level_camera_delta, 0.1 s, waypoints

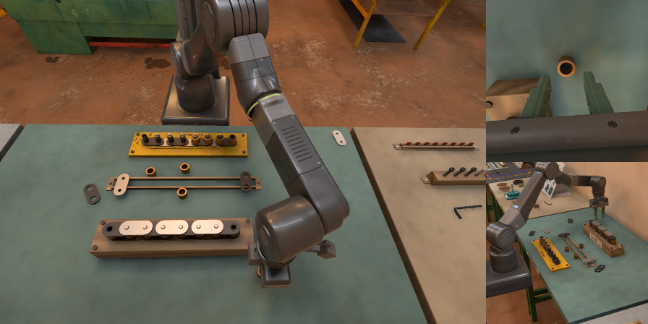R 77 556 130, 0 100 0, 3 0 -100, 39. Base. Camera 626, 4 80 60, 100 -5 0

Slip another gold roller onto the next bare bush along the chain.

R499546501500500500500 B500500500
